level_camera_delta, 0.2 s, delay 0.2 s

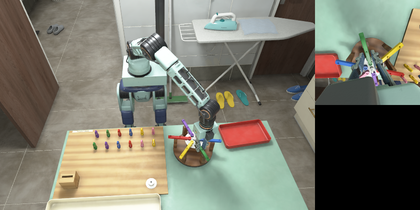R 198 1008 632, -1 100 0, -92 -1 -39, 26. Base. Camera 1131, -2 74 67, 100 2 0

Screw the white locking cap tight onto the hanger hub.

R483449489500497500520 B500500500
